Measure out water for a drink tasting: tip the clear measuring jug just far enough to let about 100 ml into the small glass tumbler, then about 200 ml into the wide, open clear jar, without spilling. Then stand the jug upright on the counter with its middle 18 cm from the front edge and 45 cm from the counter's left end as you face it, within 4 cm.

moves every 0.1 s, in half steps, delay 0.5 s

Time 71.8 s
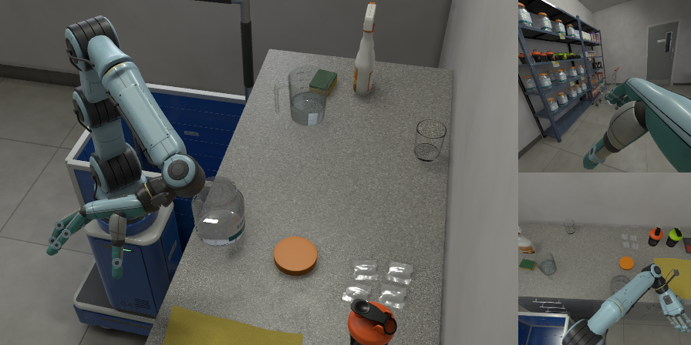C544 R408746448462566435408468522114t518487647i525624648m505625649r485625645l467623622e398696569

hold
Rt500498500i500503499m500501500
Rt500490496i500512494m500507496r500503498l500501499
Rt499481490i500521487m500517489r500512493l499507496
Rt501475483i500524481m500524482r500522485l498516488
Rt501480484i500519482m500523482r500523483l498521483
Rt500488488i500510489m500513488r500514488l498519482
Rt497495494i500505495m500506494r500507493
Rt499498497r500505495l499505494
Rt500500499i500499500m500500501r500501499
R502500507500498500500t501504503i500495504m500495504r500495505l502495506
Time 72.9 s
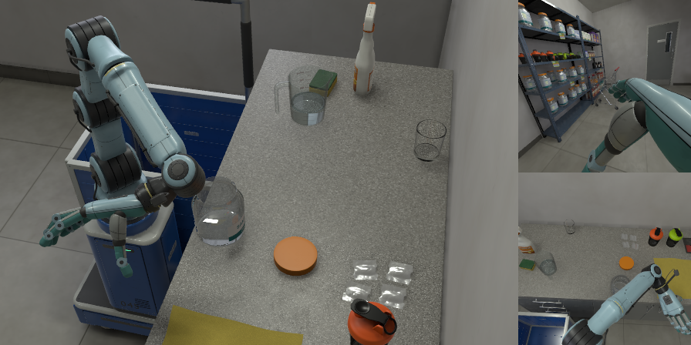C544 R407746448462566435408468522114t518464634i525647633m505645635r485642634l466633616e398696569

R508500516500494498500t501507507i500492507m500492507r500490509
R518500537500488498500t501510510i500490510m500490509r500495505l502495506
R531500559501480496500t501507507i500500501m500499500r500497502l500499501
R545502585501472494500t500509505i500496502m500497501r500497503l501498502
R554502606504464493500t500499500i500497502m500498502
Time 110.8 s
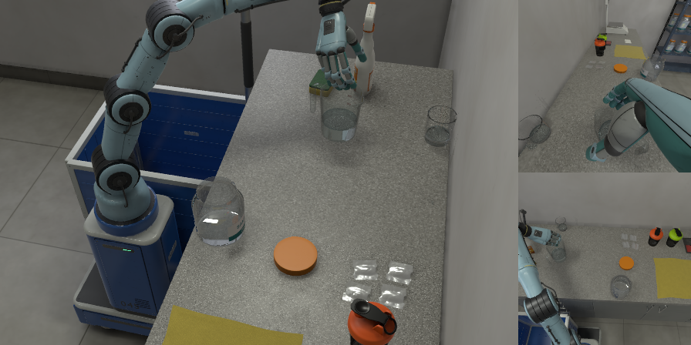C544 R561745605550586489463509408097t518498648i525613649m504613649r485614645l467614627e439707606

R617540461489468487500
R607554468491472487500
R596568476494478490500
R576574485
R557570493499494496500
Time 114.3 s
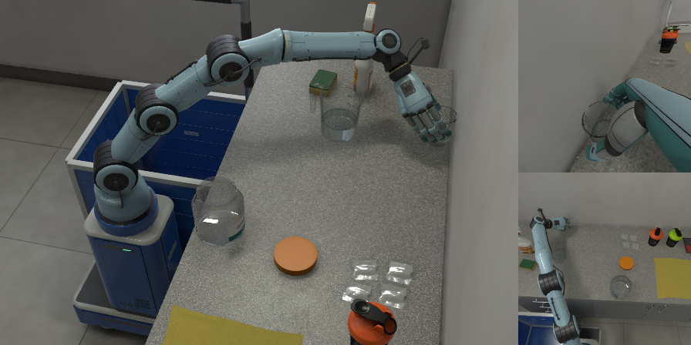C544 R621779592564577499499500400097t518498648i525613649m504613649r485614645l467614627e474734604

Rt500502500i500497500m500496500r500497500l500497501
Rt500504500i500496500m500495500r500496500l500496502
Ri500496500m500495500r500496500
Rt500504500i500496500m500495500r500496500l500497501
Rt500503500i500496500m500495500r500496500l500495502
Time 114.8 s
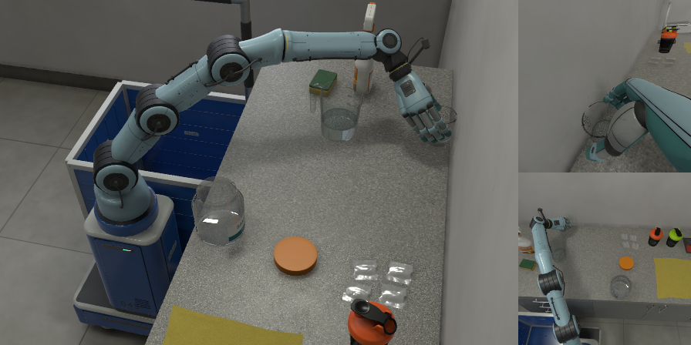C544 R621779592564577499498500400097t518498648i525613649m504613649r485614645l467614627e475734604

Rt500503500i500496500m500495500r500496500l500493501
Rt500503500i500496500m500495500r500496500l500493501
Rt500504500i500496500m500495500r500495500
Ri500496500m500495500r500495500l500496500
Rt500504500i500496500m500495500r500495500l500496500
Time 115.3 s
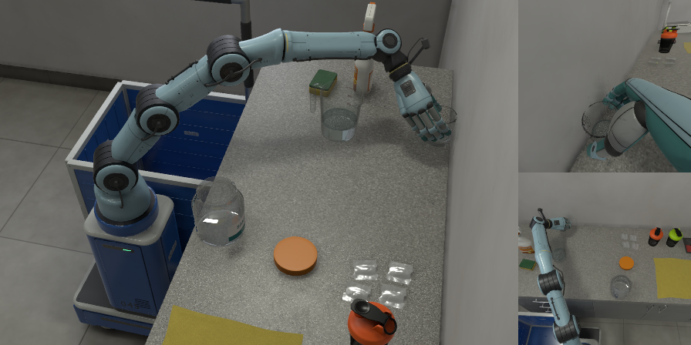C544 R621779592564577499498500400086t518503648i525608649m504606649r485608645l467609629e475734604

Rt500504500i500496500m500501500r500495500l500496500
Rt500499500i500496500m500501500r500495500l500496500
Ri500501500m501500500r500495500l500499500
Rt500507500i500497500m500497500
Rt500514500i500494500m500495500
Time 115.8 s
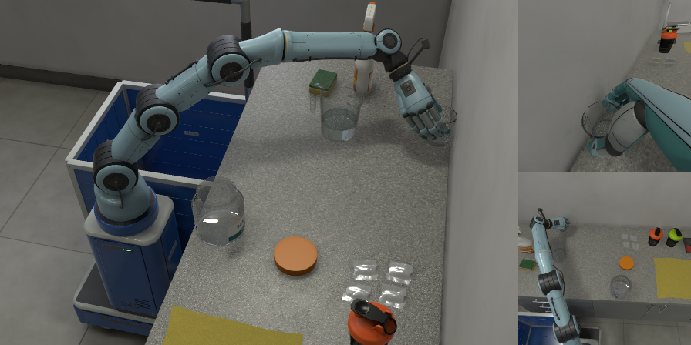C544 R621779592564577499498500400075t518508648i525601649m504599649r486601645l468599630e475734604

Rt501519499i500490499m500494499
hold
Rt501518499i500490499m500493499r500499500l500499500
hold
hold
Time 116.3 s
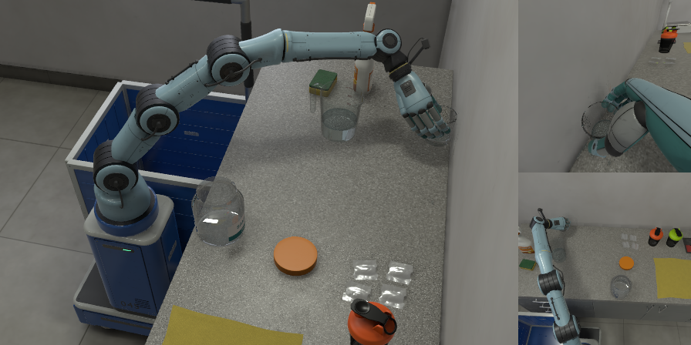C544 R621779592564577499498500400073t518509648i525599649m505599649r486594645l468596630e475734604

R497494497
R490490489
R480486479
R469482466
R461484456
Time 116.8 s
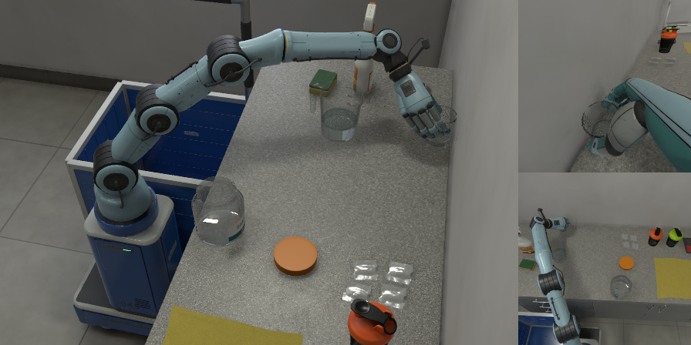C544 R621779592564577499498500400071t518510648i525599649m505598649r486593645l467595630e475734604

R461486456
R479490478
R498494501
R498498500
R484500482
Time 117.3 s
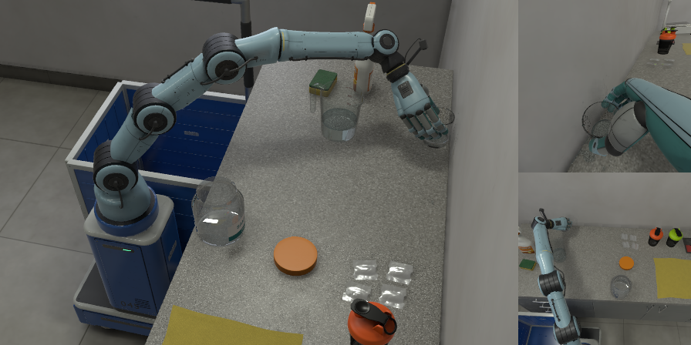C544 R618777588564577499498500400071t517510648i525599649m504598649r486593645l467595630e472731602

R468502461
R465506458
R471510466
R479510478
R487510486
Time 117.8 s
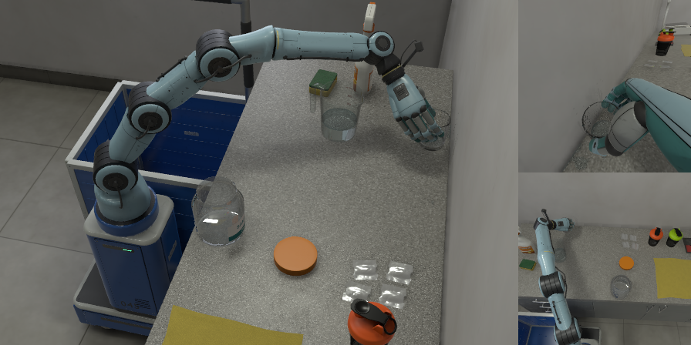C544 R614776585564577499498500400071t517510648i525599649m504598649r486593645l467595630e468727600

hold
R497502497
hold
R498498500
hold
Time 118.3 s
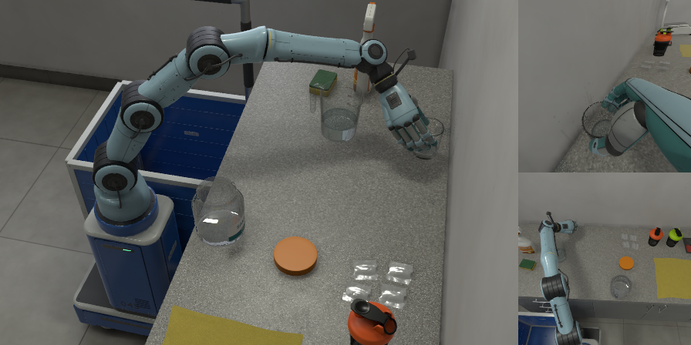C544 R609778578564577499498500400071t517510648i525599649m504598649r486593645l467595630e463723597

hold
hold
R500500500t501509500i499495500m500496500
Rt501500500i500499500m500499500
Rt500499500i500501500m500501500r500501500l500501500
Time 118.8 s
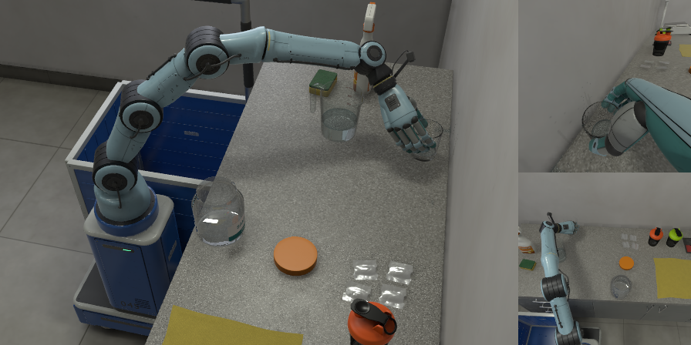C544 R608779577564577499498500400071t517510648i525599649m504598649r486593645l467595630e462722596

hold
Rt499500500i500501500m500501500r500502500l500502500
Rt500499500i500501500m500501500r500502500l500502500
Rt500495500i500506500m500505500r500506500l500506500
Rt500492500i500509500m500509500r500512500l500509500
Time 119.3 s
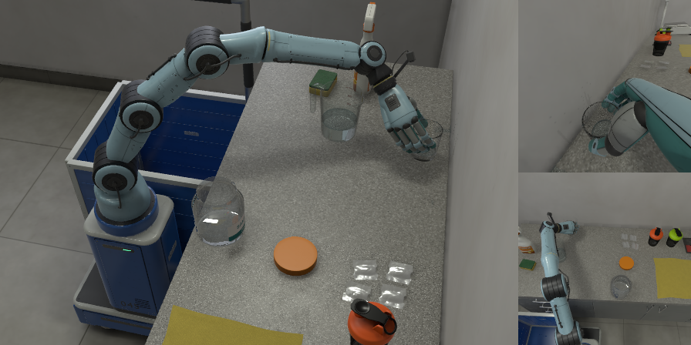C544 R608779577564577499498500400073t518509648i525599649m504599649r486593645l467595630e462722596

Rt500490500i500511500m500512500r500517500l500512498
Rt500490500i500510500m500512500r500516500l500511496
Rt501490499i500507500m500511499r500513499l500510496
Rt501490498i500507500m500511499r500512499l500508496
Rt500490497i500511498m500511499r500511498l500510495
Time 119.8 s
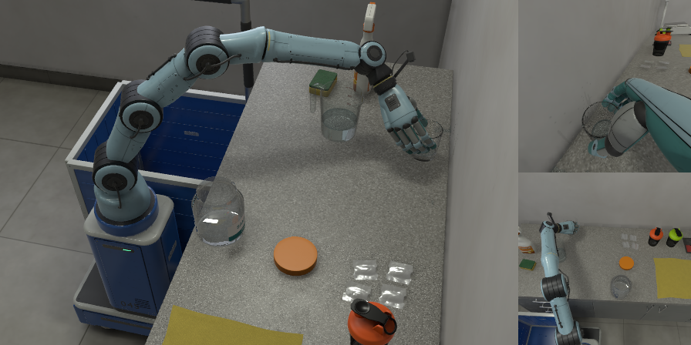C544 R608779577564577499498500400081t517505648i525604649m504603649r486598645l467601630e462722596

Rt500489495i500512496m501510497r500510497l499512493
Rt500494498l499512493
Rt500498499
Rm500501500l499507496
Rl499504497
